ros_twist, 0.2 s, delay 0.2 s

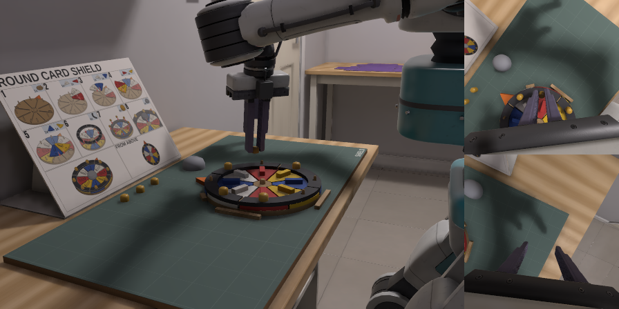R 539 -291 104, -1 0 -100, 27 -96 0, 71. L 444 -31 82, 9 -9 -99, -70 -72 0, 17. Base. Camera 66 874 359, 42 -86 -29, -90 -43 -2

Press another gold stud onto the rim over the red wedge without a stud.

right_twist: {linear: {x: 0.000, y: 0.000, z: 0.000}, angular: {x: 0.00, y: 0.00, z: 0.00}}
right_gripper: {position: 0.071}
left_twist: {linear: {x: -0.006, y: -0.001, z: -0.013}, angular: {x: 0.00, y: 0.00, z: 0.00}}
left_gripper: {position: 0.000}
cmd_vel: {linear: {x: 0.000, y: 0.000}, angular: {z: 0.00}}
